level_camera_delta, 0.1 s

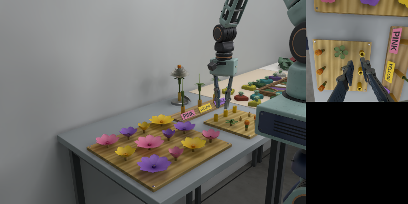R 269 397 1135, 1 100 0, -87 1 49, 23. Base. Camera 475, -1 32 95, 100 4 0

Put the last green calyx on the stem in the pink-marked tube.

R517516464500492500500 B500500500
